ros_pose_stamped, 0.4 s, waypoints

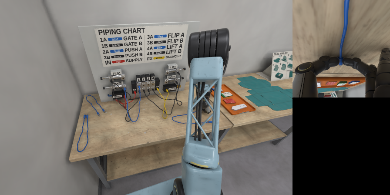R 604 -476 8, 19 -41 -89, 97 22 11, 6, tips 0 -17 158, 30 114 166, 0 13 160, -30 98 175. Base. Head -16 40. Camera 22 180 749, 74 -21 -64, -28 -96 0
pose: {position: {x: 0.6035, y: -0.4755, z: 0.0083}, orientation: {x: 0.617, y: 0.752, z: -0.099, w: 0.208}}
gripper: {position: 0.0064}
thumb: {thumb_x: 0.0000, thumb_y: -0.0169, thumb_z: 0.1580}
index: {index_x: 0.0303, index_y: 0.1145, index_z: 0.1657}
middle: {middle_x: 0.0000, middle_y: 0.0127, middle_z: 0.1600}
ring: {ring_x: -0.0303, ring_y: 0.0984, ring_z: 0.1751}
base: {forward: 0.0000, left: 0.0000, turn_left: 0.000}
head: {pan: -0.281, tilt: 0.698}

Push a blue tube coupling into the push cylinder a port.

pose: {position: {x: 0.6020, y: -0.4754, z: 0.0415}, orientation: {x: 0.616, y: 0.753, z: -0.105, w: 0.205}}
gripper: {position: 0.0000}
thumb: {thumb_x: 0.0000, thumb_y: -0.0019, thumb_z: 0.1480}
index: {index_x: 0.0303, index_y: 0.1083, index_z: 0.1702}
middle: {middle_x: 0.0000, middle_y: -0.0112, middle_z: 0.1430}
ring: {ring_x: -0.0303, ring_y: 0.0976, ring_z: 0.1756}
